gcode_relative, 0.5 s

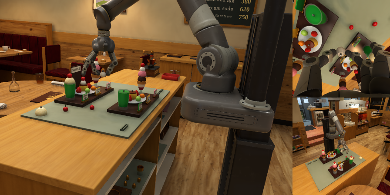R 598 -236 192, 1 0 -100, 90 43 1, 26, tips 0 -27 176, 30 95 176, 0 22 178, -30 95 176. Base. Camera 127 943 444, 19 -94 -29, -97 -21 7

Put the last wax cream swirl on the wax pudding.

G91 G1 X-100.8 Y-78.9 Z-25.8 A-0.1 B0.2 C0.1 S11.7
